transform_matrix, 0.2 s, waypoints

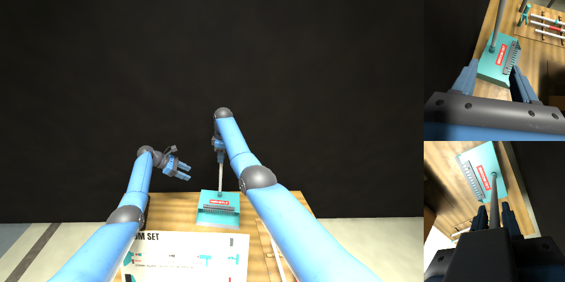R 731 -45 355, 0 0 -100, 96 -27 0, 27. L 716 126 268, 7 -78 -62, -100 -9 1, 56. Base. Head 0 34. Camera 119 0 877, 82 0 -57, 0 -100 0
right matrix: 0.267 0.964 -0.002 0.731 0.964 -0.267 -0.002 -0.045 -0.003 -0.001 -1.000 0.355; gripper: 0.027
left matrix: 0.058 -0.996 0.065 0.716 -0.614 -0.087 -0.784 0.126 0.787 0.006 -0.617 0.268; gripper: 0.056
base: 0.000 0.000 0.000
head: 0.002 0.601

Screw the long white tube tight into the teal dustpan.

right matrix: 0.093 0.996 -0.001 0.731 0.996 -0.093 -0.003 -0.045 -0.003 -0.001 -1.000 0.356; gripper: 0.000
left matrix: 0.058 -0.996 0.065 0.716 -0.614 -0.087 -0.784 0.125 0.787 0.006 -0.617 0.268
head: 0.005 0.602
